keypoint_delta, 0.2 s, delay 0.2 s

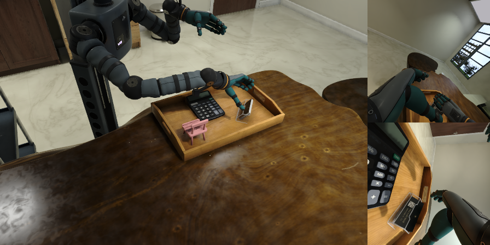R 256 641 817, 73 64 -23, 31 -1 95, 96, tips 15 -20 118, 21 114 120, 4 115 121, -13 115 117, -27 108 100. L 123 458 1030, 43 33 -84, -89 0 -46, 96, tips 15 12 123, 21 -106 124, 4 -106 125, -13 -107 122, -28 -104 102. Camera 736, 1 69 72, 100 -1 0

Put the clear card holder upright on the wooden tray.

R467425493488534528506485515t500500500i500500500m500500500r500500500l500503498 L500500500500500500500500500
